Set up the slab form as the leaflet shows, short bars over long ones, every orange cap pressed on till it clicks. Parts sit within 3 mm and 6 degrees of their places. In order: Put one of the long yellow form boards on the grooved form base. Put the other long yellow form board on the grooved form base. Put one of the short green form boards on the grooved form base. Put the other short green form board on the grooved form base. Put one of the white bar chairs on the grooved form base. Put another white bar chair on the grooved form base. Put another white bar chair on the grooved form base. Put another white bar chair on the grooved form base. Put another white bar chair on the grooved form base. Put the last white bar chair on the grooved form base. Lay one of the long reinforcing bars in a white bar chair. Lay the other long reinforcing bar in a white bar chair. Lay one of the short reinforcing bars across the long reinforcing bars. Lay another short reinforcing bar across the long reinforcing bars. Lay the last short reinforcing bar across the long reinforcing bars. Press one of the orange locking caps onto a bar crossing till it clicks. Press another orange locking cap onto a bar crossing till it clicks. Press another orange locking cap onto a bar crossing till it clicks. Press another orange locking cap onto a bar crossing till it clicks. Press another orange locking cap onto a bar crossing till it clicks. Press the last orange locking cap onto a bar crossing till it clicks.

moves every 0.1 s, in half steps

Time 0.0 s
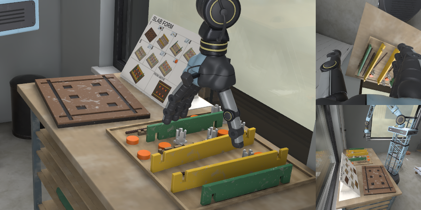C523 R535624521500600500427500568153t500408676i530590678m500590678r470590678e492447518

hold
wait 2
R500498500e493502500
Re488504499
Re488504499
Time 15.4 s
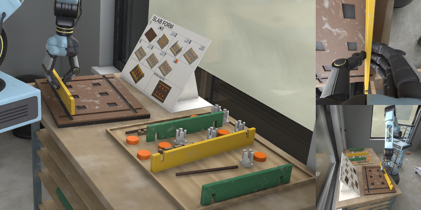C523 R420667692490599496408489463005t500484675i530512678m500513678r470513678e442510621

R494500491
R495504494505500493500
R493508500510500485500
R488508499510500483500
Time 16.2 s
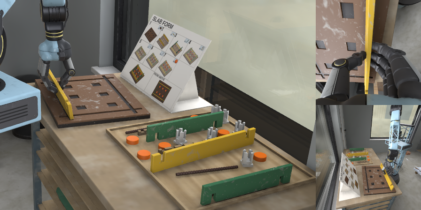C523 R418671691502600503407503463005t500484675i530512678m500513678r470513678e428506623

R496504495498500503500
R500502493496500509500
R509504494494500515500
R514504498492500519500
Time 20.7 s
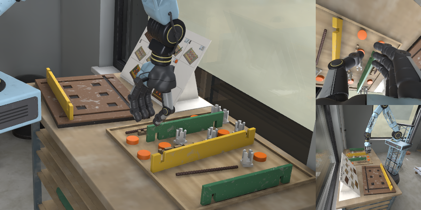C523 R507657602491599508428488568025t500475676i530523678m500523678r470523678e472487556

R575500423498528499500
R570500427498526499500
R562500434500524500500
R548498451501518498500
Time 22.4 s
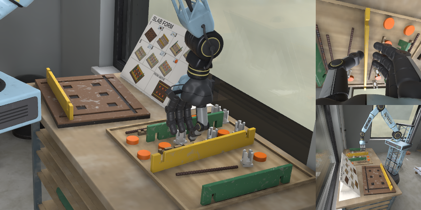C523 R533660589493599509445488583025t500475676i530523678m500523678r470523678e483495549

R559522537
R556522535
R550520533501502498500
R537514524
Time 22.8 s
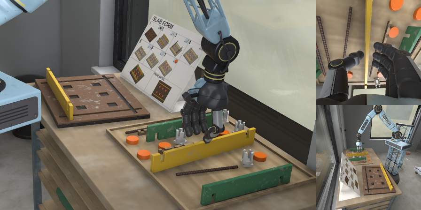C523 R545665597493599509445488583025t500475676i530523678m500523678r470523678e490504554

R526510516
R514504508
hold
hold
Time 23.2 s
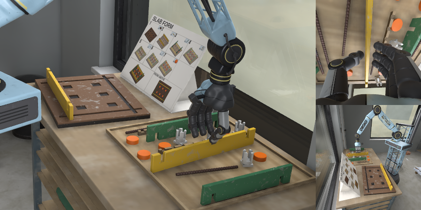C523 R549667599494599510445488583025t500475676i530523678m500523678r470523678e492506555

hold
hold
R484496491
R464492479
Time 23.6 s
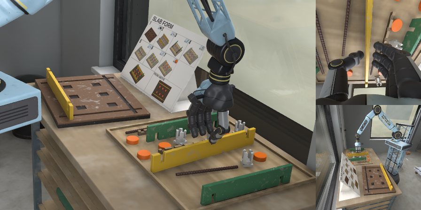C523 R548666598494599510446488583025t500475676i530523678m500523678r470523678e491505554

R444486465
R433482457
R424482451
R418480449499498502500
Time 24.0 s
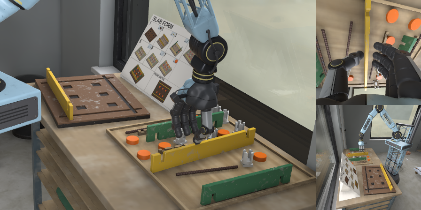C523 R534663590495599510446489583025t500475676i530523678m500523678r470523678e484496549

R415480447e454454479
R417480448
R425482454
R434484458
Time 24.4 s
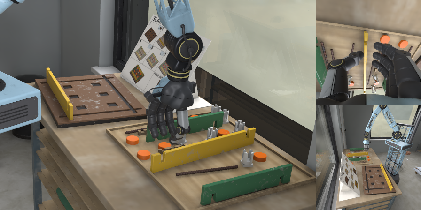C523 R516659578494599510445489583025t500475676i530523678m500523678r470523678e474487543

R452488468
R468492480
R484498491
hold
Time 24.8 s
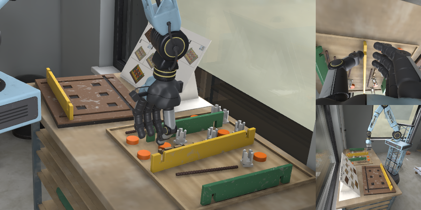C523 R508657573494599510445489583025t500475676i530523678m500523678r470523678e470483540

R500500500
hold
hold
R517504510
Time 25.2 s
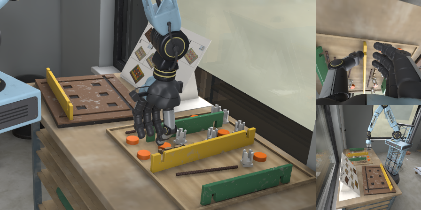C523 R509657573494599509445489583025t500475676i530523678m500523678r470523678e470483540

R536508521
R553514533
R561516539
R569516542
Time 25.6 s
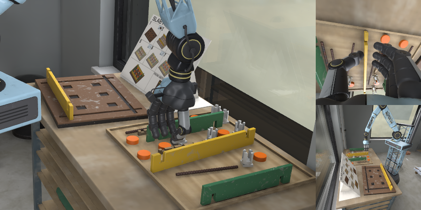C523 R520660581493599509445489583025t500475676i530523678m500523678r470523678e476488544

R570518543
R570518543
R567518543
R566516542
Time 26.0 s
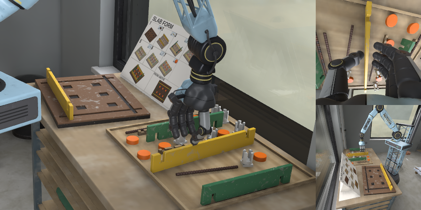C523 R535664590493599509445488583025t500475676i530523678m500523678r470523678e485497549

R562516537
R549512528
R532508520
R516504512e504508515
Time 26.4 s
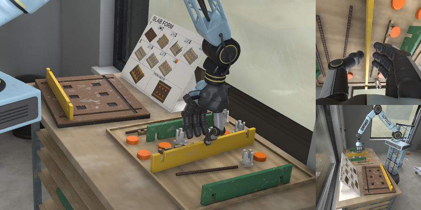C523 R545666596493599509445488583025t500475676i530523678m500523678r470523678e490504553

Re499500512
hold
hold
hold
hold
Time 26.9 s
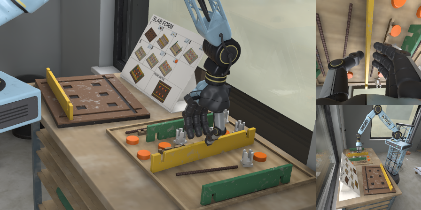C523 R545667596494599509445489583025t500475676i530523678m500523678r470523678e490504554

R486492492
R470484481
R451474469
R438470463
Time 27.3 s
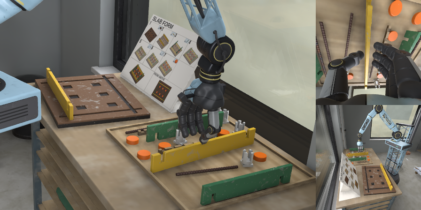C523 R539663593494599509445489583025t500475676i530523678m500523678r470523678e486499552

R436470462
R441472465
R457480474
R471486482
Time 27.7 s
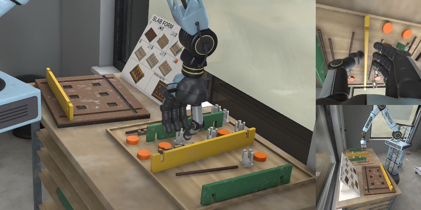C523 R527658585494599510445489583025t500475676i530523678m500523678r470523678e478490547

R486494492
hold
R498500499
hold
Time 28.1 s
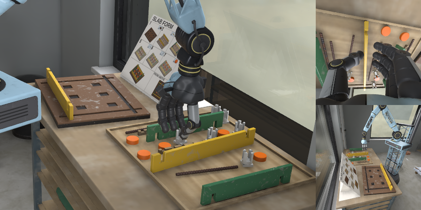C523 R525657584494599509445489583025t500475676i530523678m500523678r470523678e477489546

hold
hold
R518508513
R539516525
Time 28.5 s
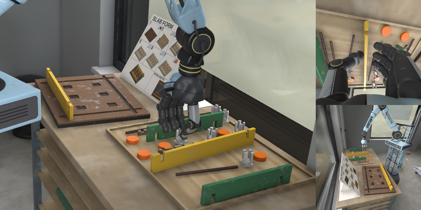C523 R526657585494599509445489583025t500475676i530523678m500523678r470523678e478490546

R556524535
R566528542
R570528543
R567528541500502497500
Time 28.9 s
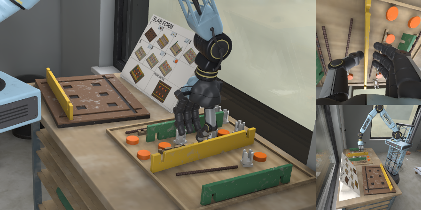C523 R540663593493599509445488583025t500475676i530523678m500523678r470523678e487500552

R553522533
R534514524
R516506512
R505502503
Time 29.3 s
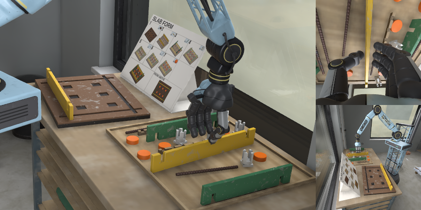C523 R548667599494599509445489583025t500475676i530523678m500523678r470523678e492506555

R502500501
hold
hold
hold
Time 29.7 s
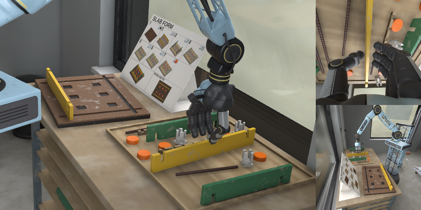C523 R548667599494599509445489583025t500475676i530523678m500523678r470523678e492506555

R499516502502498501500
R498534503
R500540503
R500530503500498500500
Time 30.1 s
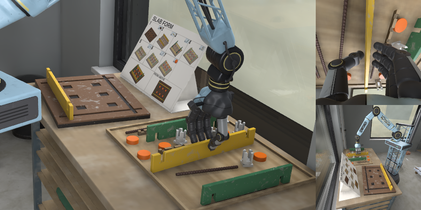C523 R548673599493599510445488582025t500475676i530523678m500523678r470523678e495510556

R499518502
hold
hold
hold
Rt500503500i500497500m500497500r500498500
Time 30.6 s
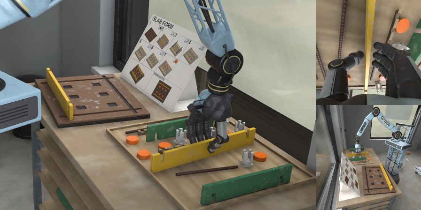C523 R548675600493599509444488582025t500475676i530523678m500523678r470523678e496511556

Rt500505500i500496500m500496500r500496500
Ri500496500m500496500
Rt500504500i500496500m500496500r500496500
Rt500504500i500496500m500496500r500496500
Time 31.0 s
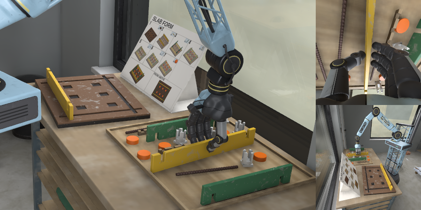C523 R548675600493599509444488582015t500480676i530518678m500518678r470518678e496511556

Rt500504500i500496500m500496500r500496500
Rt500505500i500496500m500496500r500496500
Rt500502500i500495500m500496500r500496500
Rt500499500i500501500m500501500r500496500
Rt500507497i500497499m500497499r500498499
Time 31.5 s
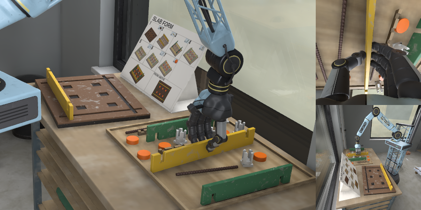C523 R548675600493599509444488582010t500482676i530515678m500515678r470514678e496511556

Rt500521490i500490496m500491496r500492496
Rt500532483i500483493m500483493r500485493
Rt500534481i500481492m500481492r500483492
hold
Rr500482492
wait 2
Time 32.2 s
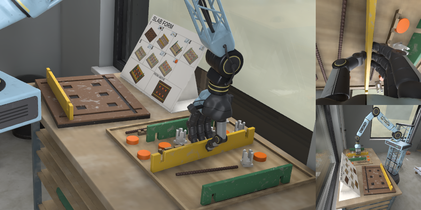C523 R548675600493599509444488582006t500485675i530514678m500514677r470514677e496511556

R500476500
R500454500
R498436499
R498428499e465458494
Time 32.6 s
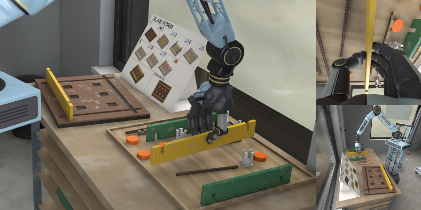C523 R548667600493599510444488582006t500485675i530514678m500514677r470514677e492506555

R500412500
R492400504500498500500
R472410515500492500500
R449432527499484502500
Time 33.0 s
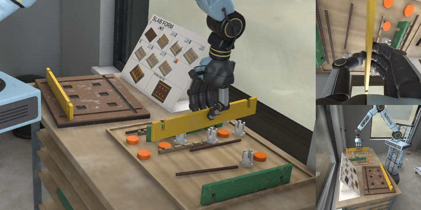C523 R546647601494599510442488581006t500485675i530514678m500514677r470514677e481494552

R425470542499476502500
R413500553500470500500
R411516562500468500500
R418518569499468502500
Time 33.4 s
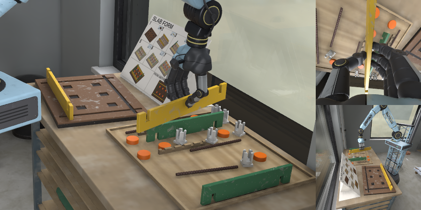C523 R528645612492599508427489567006t500485675i530514678m500514677r470514677e474489556

R427520578500470503500
R434522586500470503500
R443520590502470501500
R449520596500470500500
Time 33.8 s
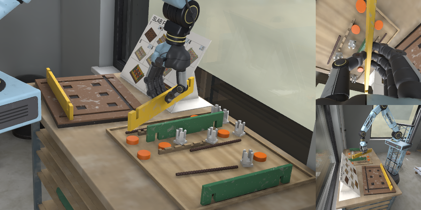C523 R513650630489599506413488548006t500485675i530514678m500514677r470514677e474492566

R455520598500470500500e500528566
R456520599502470501500
R455520598502470501500
R455520598501470498500
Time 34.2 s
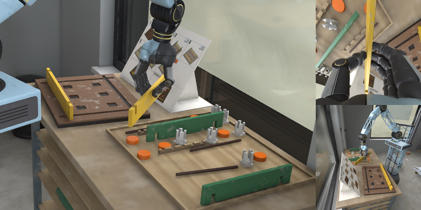C523 R503654651488599503405487527006t500485675i530514678m500514677r470514677e475499580

R453518599501470498500
R453518599500470500500
R456520596502470501500
R456520596503470500500
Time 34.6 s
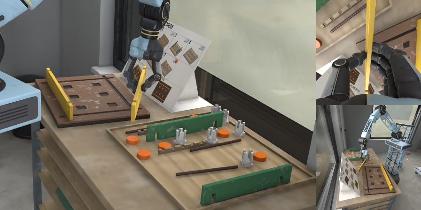C523 R493659672487599500401487505006t500485675i530514678m500514677r470514677e474509594

R455520598501470498500
R453520599500470500500
R455520598502470501500
R457520595503472500500
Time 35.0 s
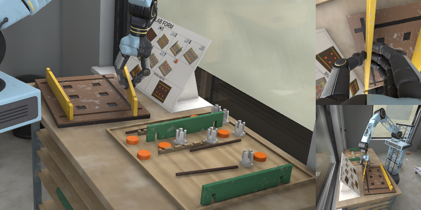C523 R483664693487599497403487482006t500485675i530514678m500514677r470514677e472520608

R458518590501474498500
R461516582501476498500t500531482i500481491
R471512561503482500500
R482506539502488501500
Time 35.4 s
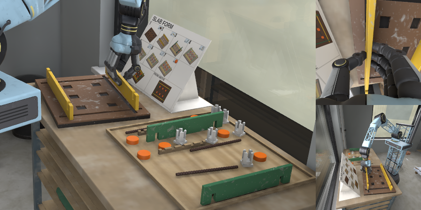C523 R475668711488599495407487465006t500485675i530514678m500514677r470514677e468532620

R492502519502494501500
R495500507
R500498500501500498500
hold
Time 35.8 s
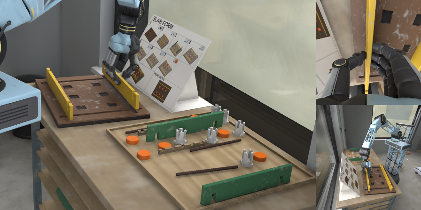C523 R473668713488599495408487462006t500485675i530514678m500514677r470514677e467534621

hold
R494502501506500492500
R490504503512502484500
R486504502511502481500
